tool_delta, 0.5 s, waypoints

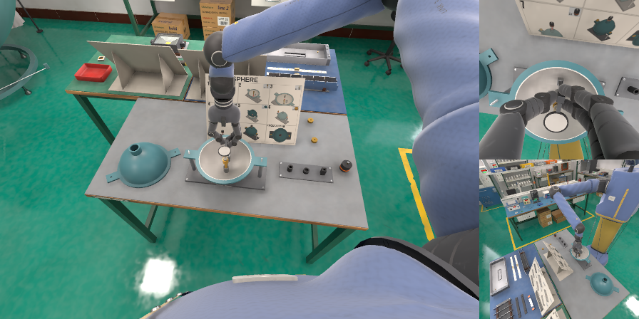R -55 702 574, -1 100 -5, 100 1 -2, 2, tips 0 -14 177, 15 8 177, -15 14 179. Head -13 55. Camera 869, 0 82 57, 100 0 0

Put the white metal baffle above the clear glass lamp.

R500500501500500500508t500495500i500505500m500505500
